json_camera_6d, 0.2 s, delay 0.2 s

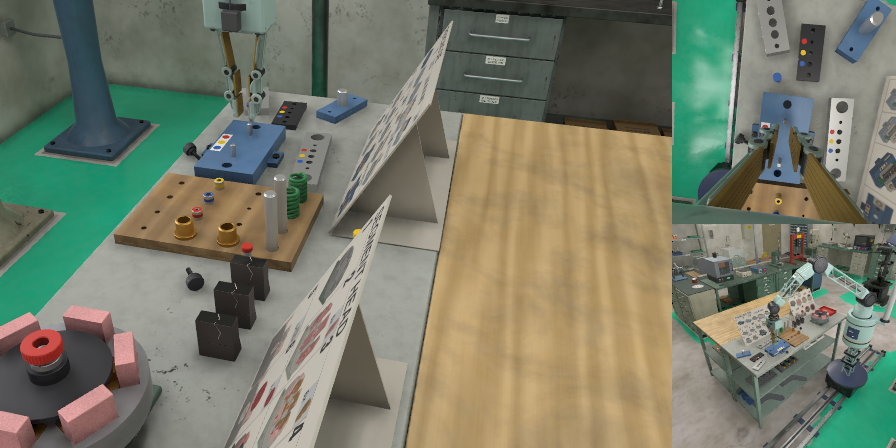R -184 -243 1358, -2 83 56, 97 15 -17, 22. Base. Camera 1515, 2 -83 -56
{"arm": {"position": [-0.184, -0.243, 1.358], "rotation": [0.226, -0.541, 0.810, 0.974, 0.145, -0.174], "gripper": 0.022}, "base": [0.000, 0.000, 0.000]}

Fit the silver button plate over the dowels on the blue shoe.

{"arm": {"position": [-0.183, -0.243, 1.358], "rotation": [0.226, -0.542, 0.810, 0.974, 0.145, -0.174], "gripper": 0.022}, "base": [0.022, 0.001, 0.000]}
